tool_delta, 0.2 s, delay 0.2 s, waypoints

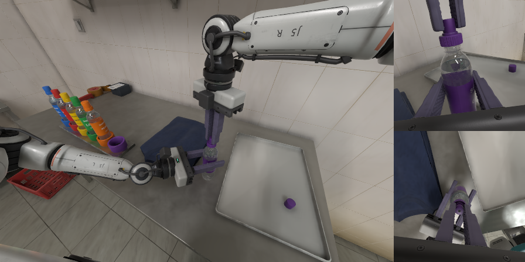R 48 281 302, 0 100 0, 64 0 -77, 16. L 74 391 312, 92 17 36, 36 0 -93, 51. Base. Head 14 40. Camera 504, 0 64 76, 100 0 0

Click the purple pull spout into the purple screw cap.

R500500500500500500490 L499501499500500500496 B500500500 E501500
